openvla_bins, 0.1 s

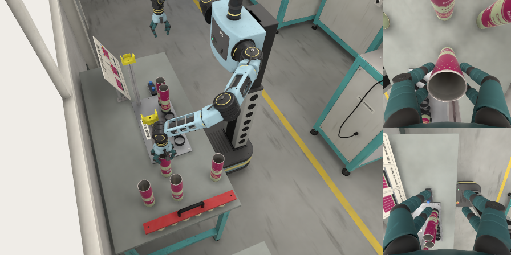R -193 -597 1673, 0 59 81, 93 -29 21, 59, tips 19 -38 131, 19 38 131, -19 38 131, -19 -38 131. L -137 145 1329, 0 58 81, -93 30 -22, 45, tips 19 31 131, 19 -31 131, -19 -29 131, -19 29 131. Base. Camera 2079, 0 -59 -81

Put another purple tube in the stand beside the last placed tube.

128 128 128 128 128 128 136 128 128 128 128 128 128 128 128 128 128 128 128 128 128 128 128 128 128 58 128 122 125 128 137 123 128 137 123 128 119 123 128 128 128
